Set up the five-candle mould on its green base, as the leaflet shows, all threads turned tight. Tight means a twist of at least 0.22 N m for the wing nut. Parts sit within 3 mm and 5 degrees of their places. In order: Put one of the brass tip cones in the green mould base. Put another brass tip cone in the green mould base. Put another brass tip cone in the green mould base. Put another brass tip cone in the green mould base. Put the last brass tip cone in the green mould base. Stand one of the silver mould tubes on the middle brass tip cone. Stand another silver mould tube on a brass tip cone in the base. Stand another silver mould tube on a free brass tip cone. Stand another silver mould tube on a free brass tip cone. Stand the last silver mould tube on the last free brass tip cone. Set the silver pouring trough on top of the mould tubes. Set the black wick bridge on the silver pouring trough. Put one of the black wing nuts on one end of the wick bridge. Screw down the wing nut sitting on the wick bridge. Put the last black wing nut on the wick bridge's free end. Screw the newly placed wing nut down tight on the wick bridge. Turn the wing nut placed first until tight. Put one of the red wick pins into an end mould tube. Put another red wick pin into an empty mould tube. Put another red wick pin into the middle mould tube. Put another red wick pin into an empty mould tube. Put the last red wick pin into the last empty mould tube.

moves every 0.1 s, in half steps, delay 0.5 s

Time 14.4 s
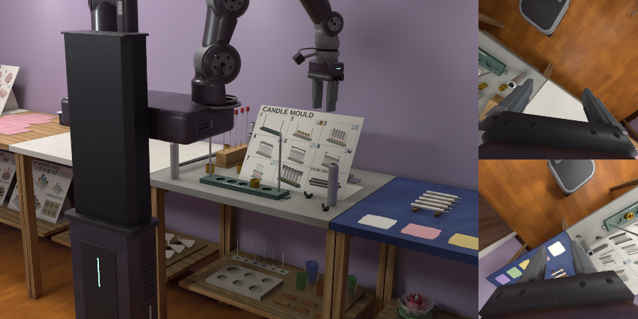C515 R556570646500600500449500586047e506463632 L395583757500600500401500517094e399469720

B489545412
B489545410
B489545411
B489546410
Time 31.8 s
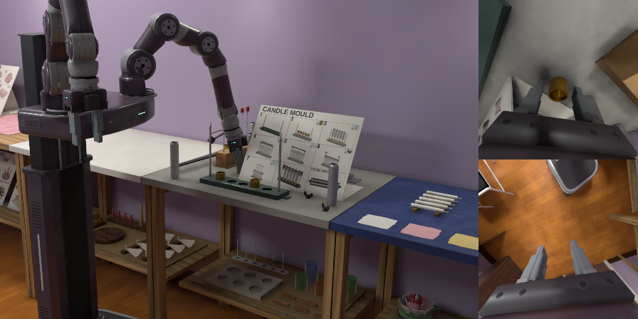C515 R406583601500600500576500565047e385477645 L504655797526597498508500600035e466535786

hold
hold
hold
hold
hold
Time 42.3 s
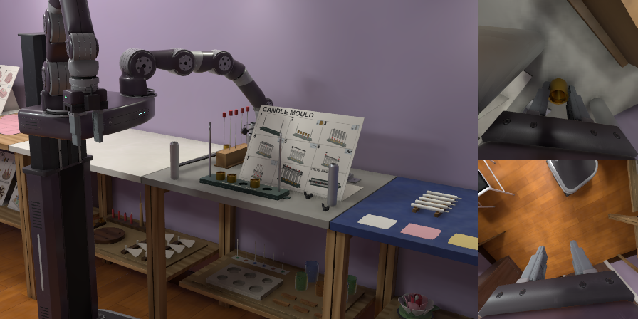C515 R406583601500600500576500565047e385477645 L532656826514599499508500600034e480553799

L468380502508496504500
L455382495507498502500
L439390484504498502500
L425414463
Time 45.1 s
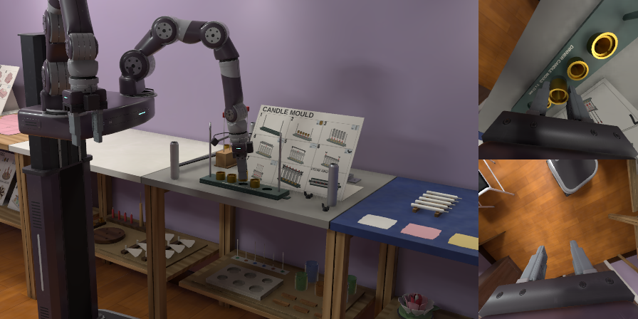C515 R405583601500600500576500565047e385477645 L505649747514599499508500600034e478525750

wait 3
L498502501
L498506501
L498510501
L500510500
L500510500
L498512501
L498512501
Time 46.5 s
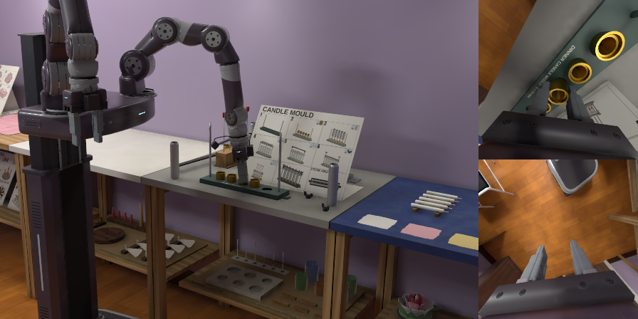C515 R406583601500600500576500565047e385477645 L505652747513599499508500600034e479528750

L498502501500500500513
hold
L498500501
hold
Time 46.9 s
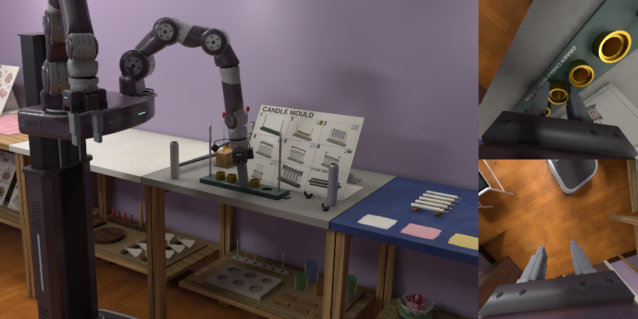C515 R406583601500600500576500565047e385477645 L505654747514599499508500600035e478531750

hold
hold
hold
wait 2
Le495502497
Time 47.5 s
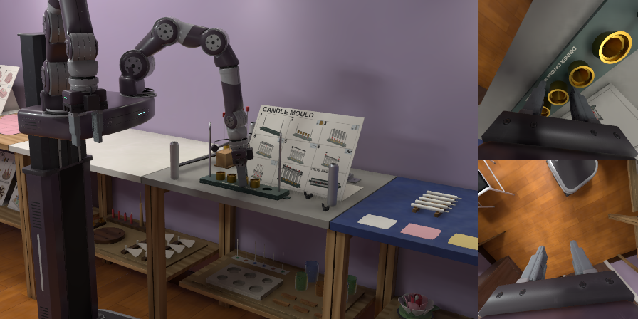C515 R406583601500600500576500565047e385477645 L505654747514599499508500600048e478531750

Le483508501
Re500500500 Le471512502
Re500500500 Le458516502
Re500500500 L500492500e460510504
L498480501e473492501
L500464503
L495456504500498500500
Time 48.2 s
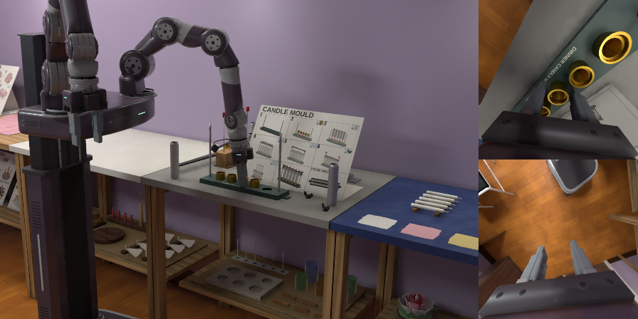C515 R406583601500600500576500565047e385477645 L505654747514599499508500600048e478531750

L488450517500492500500
L477450536501484502500
L464448561501474502500
L455444581500468500500
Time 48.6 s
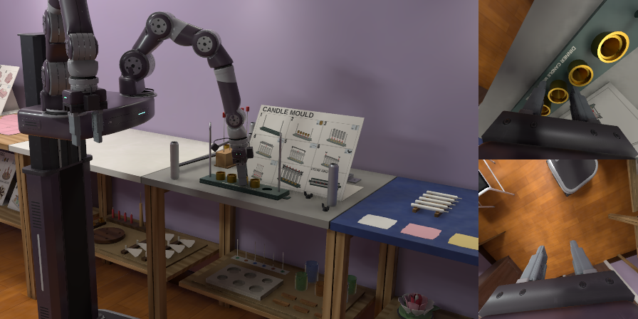C515 R406583601500600500576500565047e385477644 L505652747514599499508500600048e470530751

L449446596499466498500
L446452603499464498500
L443466606500466497500
L441476610499466496500
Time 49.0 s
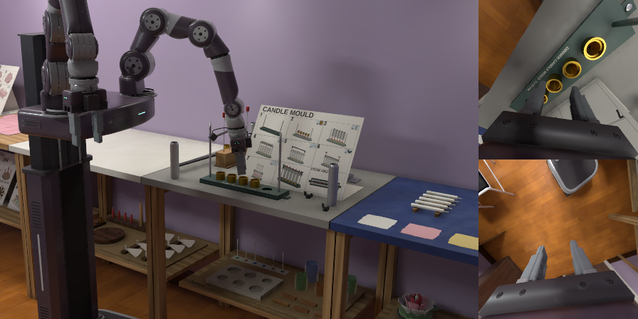C515 R406583601500600500576500565047e385477645 L503643751514599500502500600048e467523753

L440490611499468493500
L438502612501470492500
L438514612502474493500
L442520614502476493500
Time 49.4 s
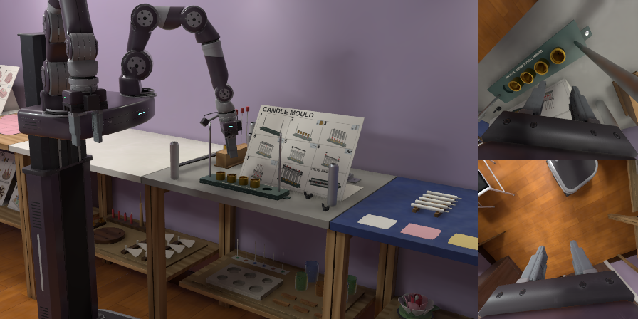C515 R405583601500600500576500565047e385477644 L492632772515599503476501597048e456510767

L456522616502478493500
L467520620503480495500
L484516622504480499500
L499512625504480502500
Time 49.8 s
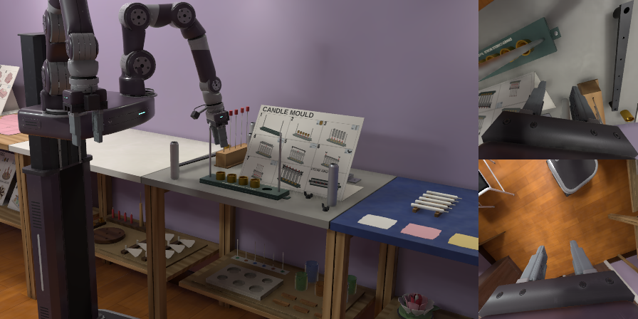C515 R406583601500600500576500565047e385477644 L482630791519598505458504591048e445511775

L515510626504476505500
L524512624502474509500
L531516623500474510500
L533520619499474508500
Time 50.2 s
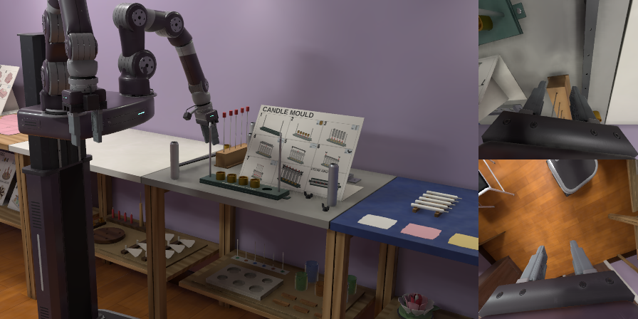C515 R405583601500600500576500565047e385477644 L474634815523597508445506583048e436519784

L534524614501478507500
L533528609499482506500
L529528595499486506500
L522524577498490504500
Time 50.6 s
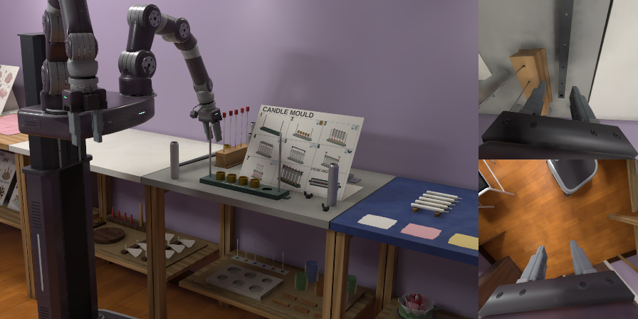C515 R405583601500600500576500565047e385477644 L476636840518598512432504573048e441525799

L516516553500492503500
L510512535
L505506519502498499500
hold
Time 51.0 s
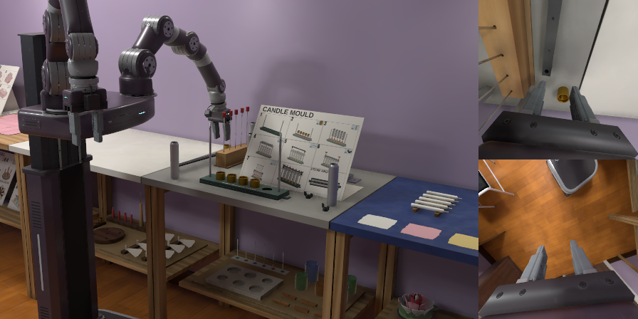C515 R406583601500600500576500565047e385477644 L484641864511599512421501562048e448539813

hold
hold
hold
hold
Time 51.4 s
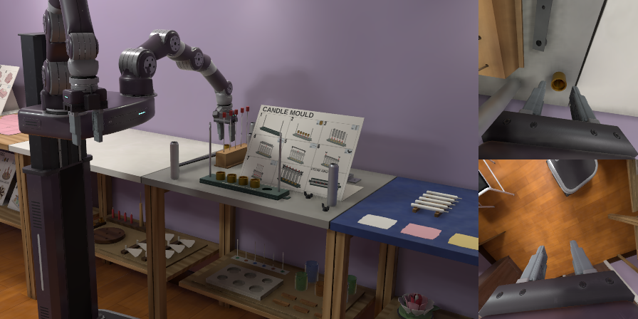C515 R406583601500600500576500565047e385477644 L488645876507599511418500557048e451552819

L500498497
hold
hold
L499498498500500500510
L499508498
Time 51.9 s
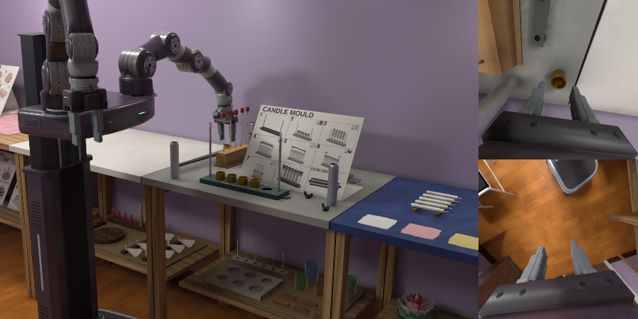C515 R406583601500600500576500565047e385477644 L488645877508599511418500557048e451554820

L498520497
L498534497
L499540498
L499534498
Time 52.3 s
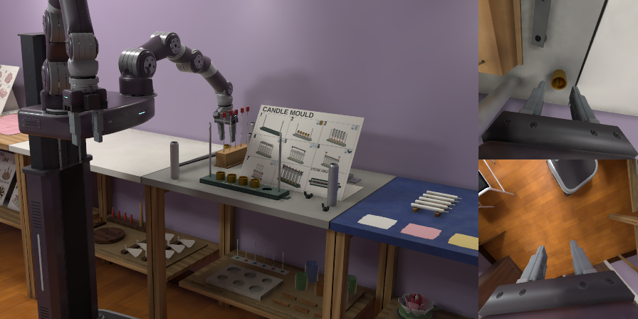C515 R406583601500600500576500565047e385477644 L488646877508599511418500557049e451554820

L499522498
hold
L499500498
hold
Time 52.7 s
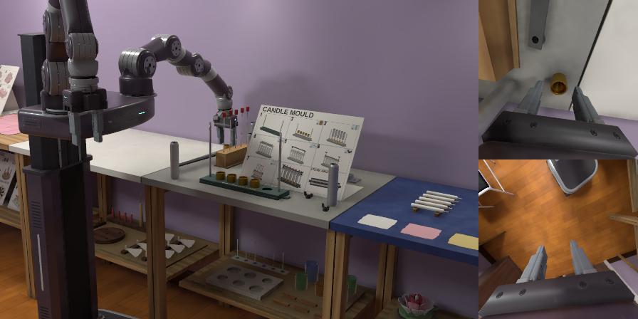C515 R406583601500600500576500565047e385477644 L488651876508599511418500557058e451557820

hold
L500498500500500500460
L499498498500500500460
L499498498500500500460
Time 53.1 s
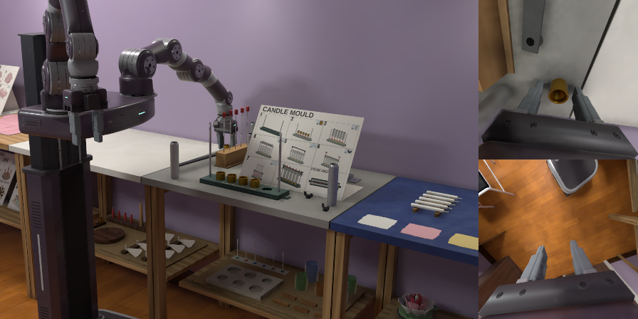C515 R406583601500600500576500565047e385477644 L488655876508599511418500557058e451562820

hold
hold
hold
L499488498
L498476497
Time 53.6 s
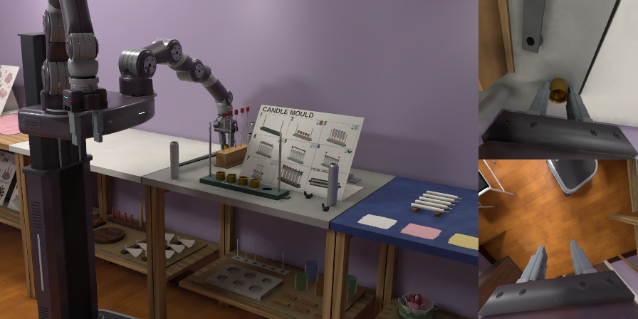C515 R406583601500600500576500565047e385477644 L488655876508599511418500557034e451563820

L497464490502506499500
L491458476503512498500
L483440452505524496500
L474428429503532498500
L469422412503536498500
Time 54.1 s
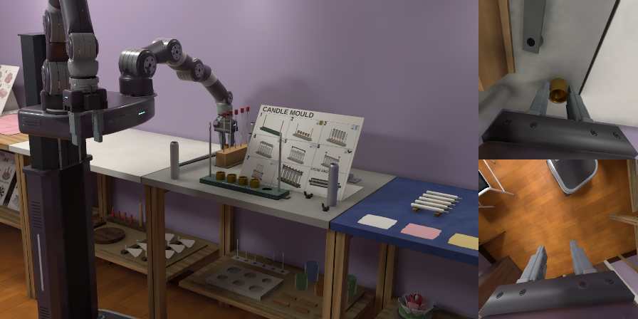C515 R406583601500600500576500565047e385477644 L488654876508599511418500557035e451562820

L467422404503538500500
L466428399502536503500e468408431
Re500500500 L467434396501532504500e469418428
L470442391501530504500
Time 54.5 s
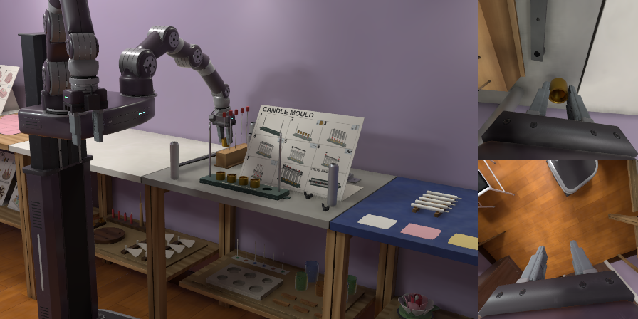C515 R406583601500600500576500565047e385477644 L486645870511598513425500566035e450549817

L476448386502528506500
L487456383502526506500
L500466380502524506500
Re501500502 L514476379502522503500e507450441
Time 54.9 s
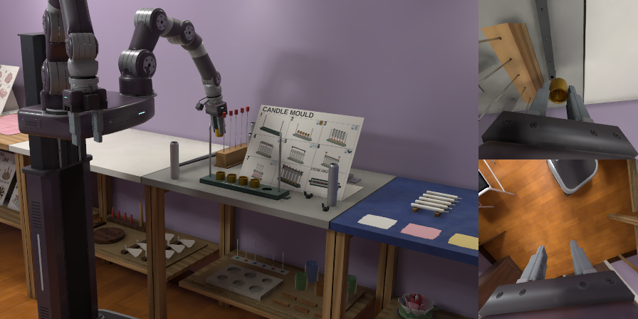C515 R406583601500600500576500565047e385476644 L479630850514598513444497583035e444526805

Re501500502 L528486381503520500500e524454453
L544496384502518499500e530476454
L555504388500516500500e534494450
L565510395499514498500e541506455
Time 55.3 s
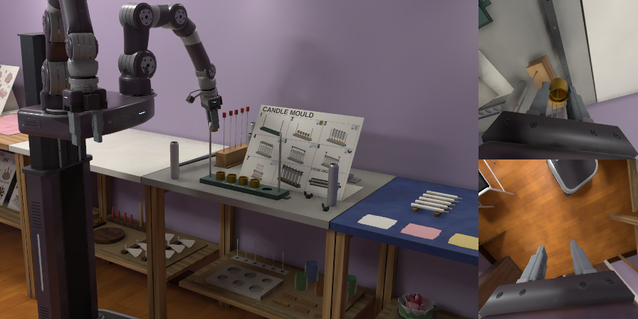C515 R405583601500600500576500565047e385477645 L475620827514598514461493592035e438511789

L573514399498514497500e546514458
L580518401499512496500
L583520404496512495500
L584522406495514494500
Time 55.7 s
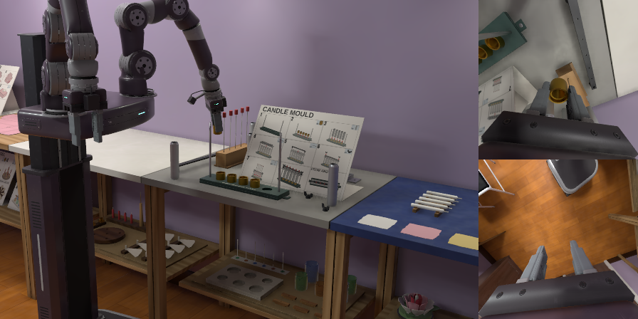C515 R406583601500600500576500565047e385477645 L481619803515598515474490596035e441503777

L584522406493514495500
L580524404493516495500
L577524401492520496500
L570530399490526497500
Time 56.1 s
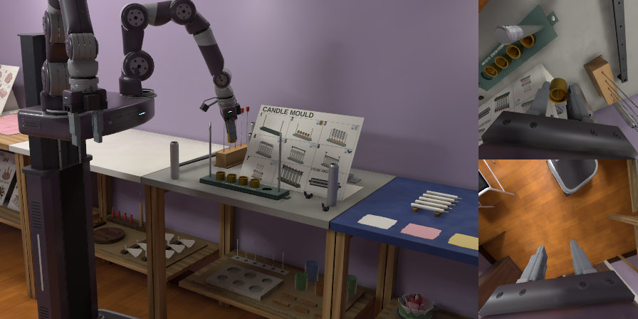C515 R406583601500600500576500565047e385477645 L496622782517598513482490598035e449507767

L564538396490532500500
L547552404492536503500
L532562414495538507500
L516564434498536507500
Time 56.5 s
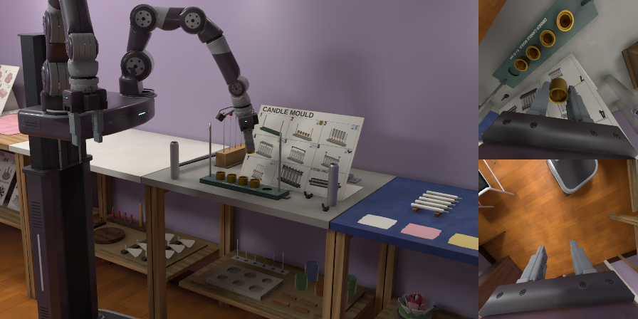C515 R406583601500600500576500565047e385477645 L513627762520598508492494600035e460514759

L507556454501530507500
L500540474501518504500
L499524488500508503500
L499510496
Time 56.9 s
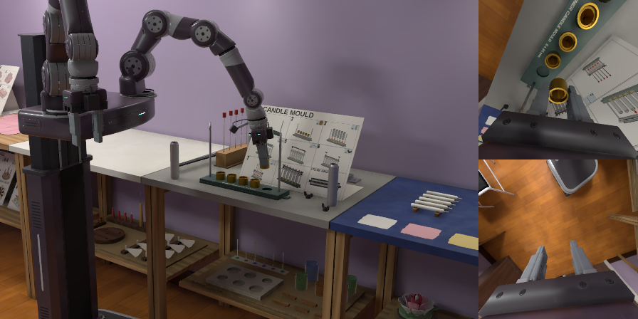C515 R406583601500600500576500565047e385477645 L524637742519598498515499599035e470524750

L499504498500502500500
hold
hold
hold
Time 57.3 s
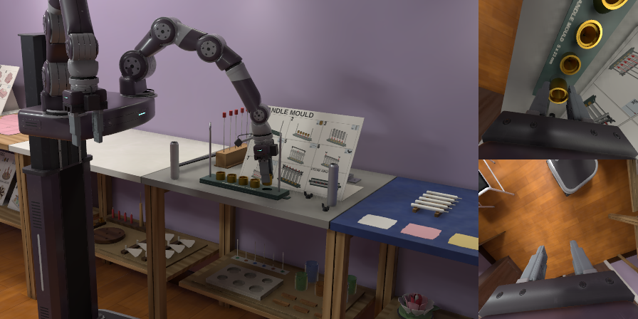C515 R406583601500600500576500565047e385477645 L526648733513599496533500595035e476536744

hold
hold
hold
hold
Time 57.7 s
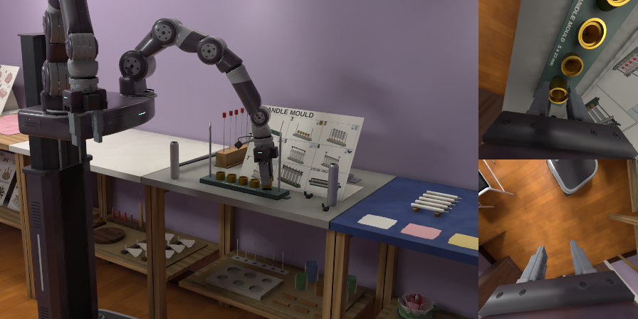C515 R406583601500600500576500565047e385477645 L526649733513599496533500594035e476537744

hold
L497496502
hold
hold
L498498501
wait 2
L500500500
L498504501
L498506501
L498508501
L498510501
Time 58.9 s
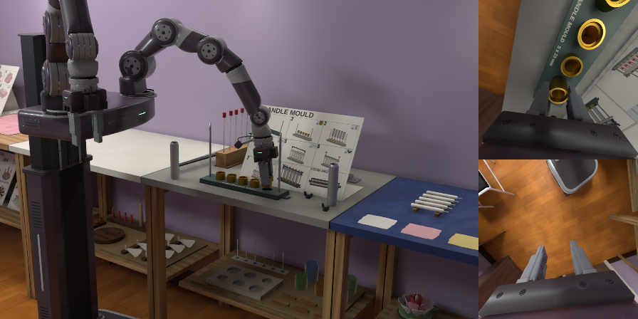C515 R406583601500600500576500565047e385477645 L526649733513599496533500594035e476537744

L498512501
L498510501
L498510501
hold
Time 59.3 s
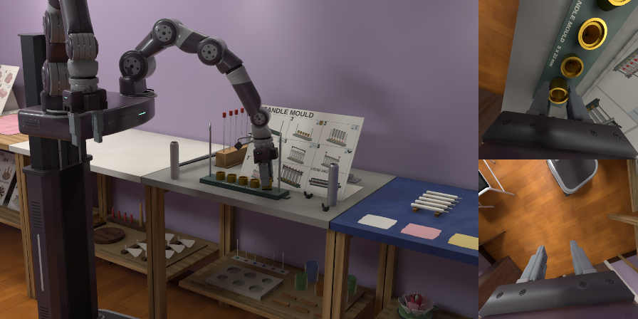C515 R406583601500600500576500565047e385477645 L526650733513599496533500594035e477539744

hold
hold
L498502501500500500513
hold
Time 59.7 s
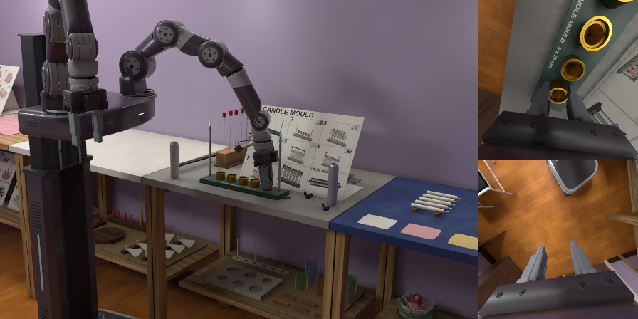C515 R406583601500600500576500565047e385477645 L526653733513599496533500594035e477541744

hold
hold
hold
hold
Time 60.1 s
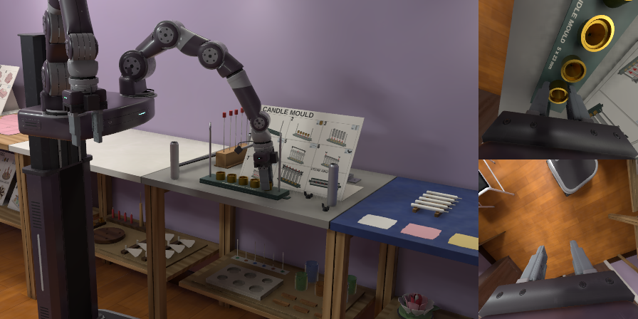C515 R406583601500600500576500565047e385477645 L526653733513599496533500594035e477541744

L498484501500500500506
L498468501
L497456505500496500500
L492452516500490503500
L484446541498476507500
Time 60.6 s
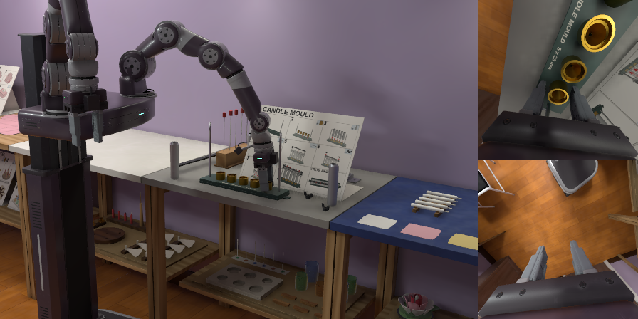C515 R406583601500600500576500565047e385477645 L526654733513599496533500594048e477542744

L472440565495458509500
L463432585493444511500
L457428595494438512500
L452428601496434511500e461438557
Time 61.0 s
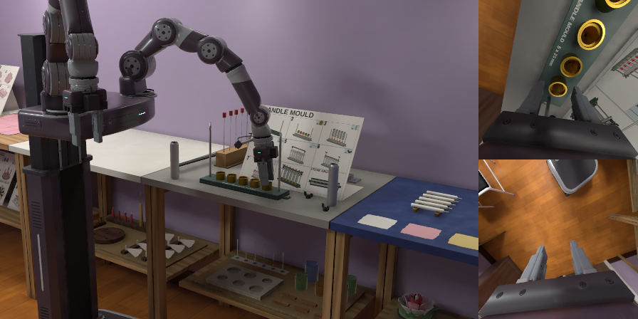C515 R406583601500600500576500565047e385477645 L525648734513599496532500595054e476537744

L451432600497432510500e455444553
L447440600497430510500
L445448605497430510500
L446460609496432511500
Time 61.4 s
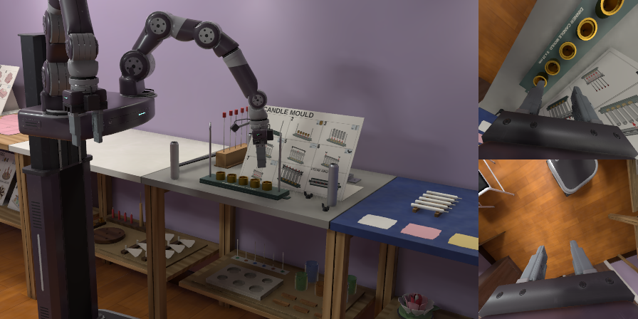C515 R406583601500600500576500565047e385477645 L520635748509600495501505600054e473525752

L448468615497432512500
L460476621496432514500
L478484624496434514500
L505498623499434508500
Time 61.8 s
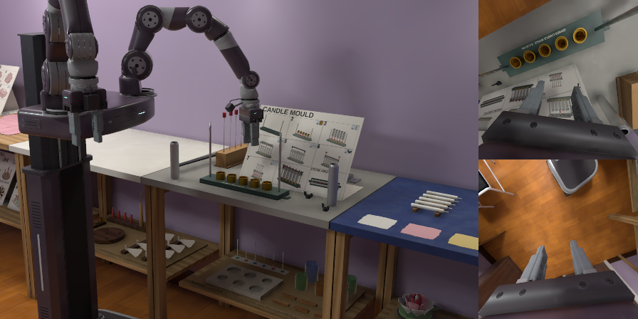C515 R406583601500600500576500565047e385476644 L510622768505600495454507588054e464513764

L528510613504436505500
L541516585510446503500
L546516555513458500500
L539512527514472499500
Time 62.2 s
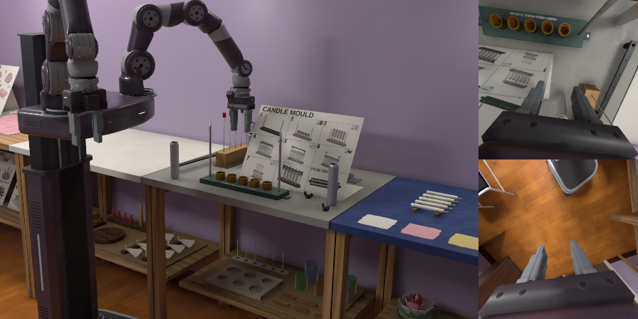C515 R405583601500600500576500565047e385477644 L502615792500600492418504557054e458508776

L527508509512484499500
L514502502
hold
hold
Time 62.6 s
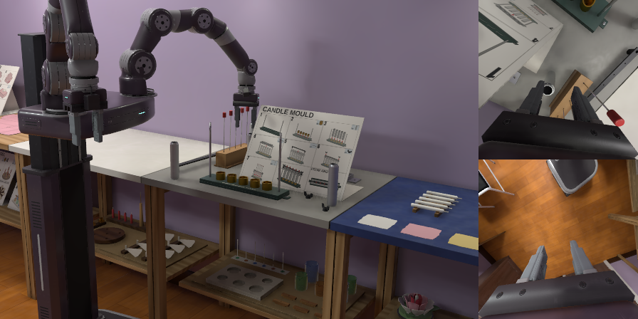C515 R406583601500600500576500565047e385477644 L509618813499600495401500516054e463516789

hold
L497498500500498500500
L497502500
L497514500
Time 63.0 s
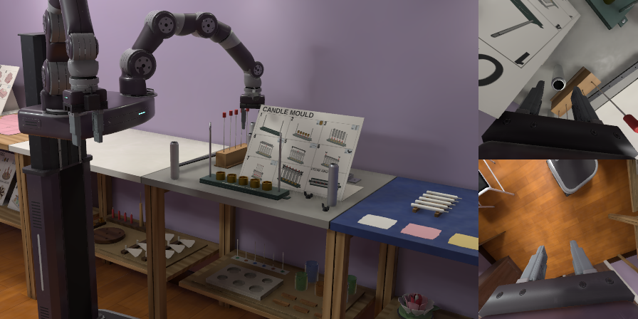C515 R406583601500600500576500565047e385477644 L513619815500600500400500509054e466519788

L497530500
L496550498
L496560498
L496552498
L497534500
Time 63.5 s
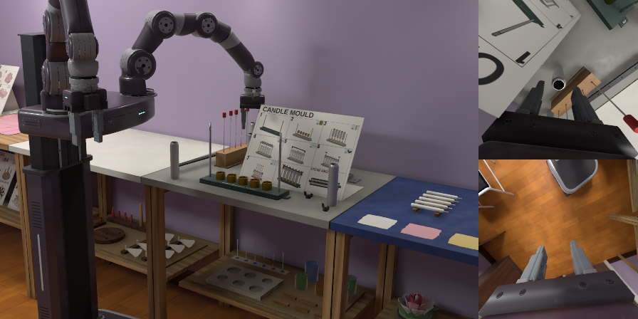C515 R406583601500600500576500565047e385477644 L513619815500600500400500508054e466519788

L497514500
L497502500
hold
hold
